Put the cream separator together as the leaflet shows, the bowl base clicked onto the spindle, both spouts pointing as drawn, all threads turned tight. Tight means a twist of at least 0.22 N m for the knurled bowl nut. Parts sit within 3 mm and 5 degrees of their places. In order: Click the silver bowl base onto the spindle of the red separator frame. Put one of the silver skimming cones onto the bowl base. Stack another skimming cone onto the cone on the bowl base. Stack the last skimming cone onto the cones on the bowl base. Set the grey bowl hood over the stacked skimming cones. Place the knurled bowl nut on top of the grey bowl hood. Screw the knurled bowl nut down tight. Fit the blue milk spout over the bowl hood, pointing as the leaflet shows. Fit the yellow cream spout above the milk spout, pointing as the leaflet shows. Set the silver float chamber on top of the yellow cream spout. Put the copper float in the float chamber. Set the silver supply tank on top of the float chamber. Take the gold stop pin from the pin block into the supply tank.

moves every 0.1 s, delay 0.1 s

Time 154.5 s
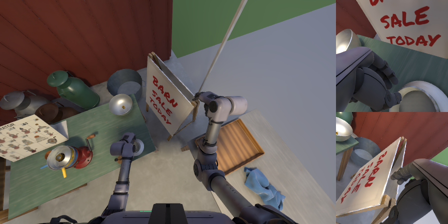C568 R550644315500600500450500586096t515488623i526605624m505606625r484606622l460602603e546643234 L435721276499599485491485402014t515468624i522438625m505439625r489460566l473462559e445646184 E500569

L501523500
L500514500
hold
hold
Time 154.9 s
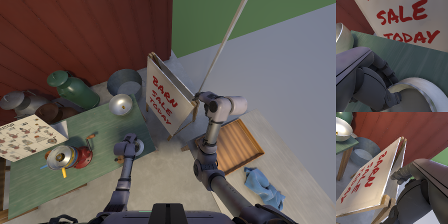C568 R550644315500600500450500586096t515488623i526605624m505606625r484606622l460602603e546643234 L436730276499599484491484402014t515468624i522438625m505439625r489460566l473462559e446647187 E500569

Lm500501500
Lt500496500i500503500m500504500
hold
Li500503500m500504500
Lt500497500i500504500m500504500
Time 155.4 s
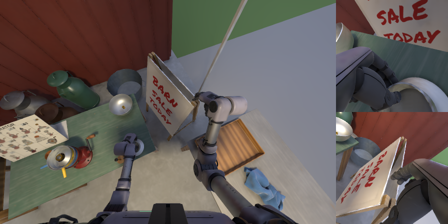C568 R550644315500600500450500586096t515488623i526605624m505606625r484606622l460602603e546643234 L435730276499599485491485402009t515465624i522440625m505442625r489460566l473462559e446647187 E500569

Lt500497500m500504500
Lt500497500i500504500m500504500
Lt500497500i500504500m500505500
Lt500497500i500504500m500499500
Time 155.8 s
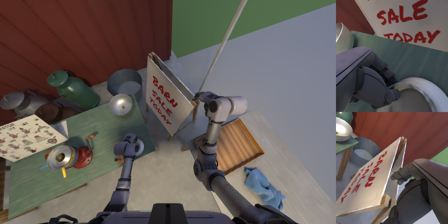C568 R550644315500600500450500586096t515488623i526605624m505606625r484606622l460602603e546643234 L435730276499599485491485402002t515462624i521444625m505446625r489460566l473462559e446647187 E500569

Lt500501500i500504500m500499500
Lt502486495i500506497m500507496r500500499
Lt504471486i499513493m500515492r500500497l500500498
Lt504469484i499514492m500516491
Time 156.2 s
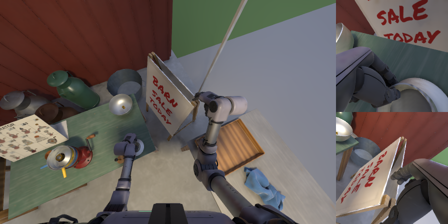C568 R550644315500600500450500586096t515488623i526605624m505606625r484606622l460602603e546643234 L435730276499599485491485402000t515462624i521446626m505446625r489460566l473462559e446647187 E500569

Lt504473487i499513494m500513493r500500497l500500497
Lt504473487r500500497
Li499514494l500500498
Lt504472486m500514493r500500497l500500498
